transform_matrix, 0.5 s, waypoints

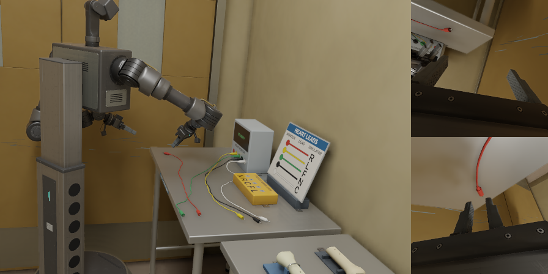R 470 -174 70, -9 60 -80, -99 -15 -1, 24. L 370 69 109, 76 -44 -48, 45 89 -9, 110. Base. Camera -1125 -1531 688, 78 57 -26, 60 -79 9
right matrix: 0.126 -0.988 -0.088 0.470 -0.786 -0.154 0.599 -0.174 -0.605 -0.007 -0.796 0.070; gripper: 0.024
left matrix: -0.461 0.454 0.762 0.370 0.151 0.887 -0.437 0.069 -0.874 -0.086 -0.478 0.109; gripper: 0.110
base: 0.000 0.000 0.000

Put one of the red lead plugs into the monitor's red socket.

right matrix: 0.196 -0.969 -0.151 0.464 -0.773 -0.247 0.584 -0.131 -0.603 0.002 -0.798 0.013
left matrix: -0.461 0.455 0.762 0.370 0.151 0.886 -0.437 0.069 -0.874 -0.086 -0.477 0.109
